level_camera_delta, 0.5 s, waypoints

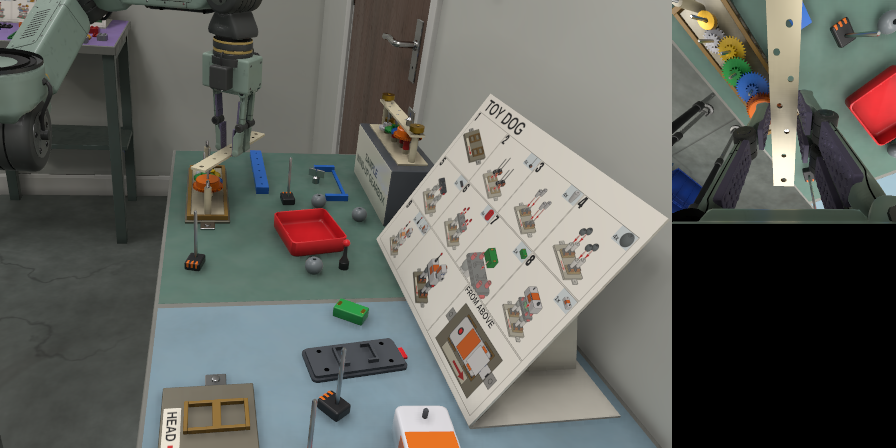R -144 371 986, 0 100 0, 94 0 -35, 25. Base. Camera 497, 5 46 89, 100 -10 0

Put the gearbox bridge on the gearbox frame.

R476513540501441500475 B500500500
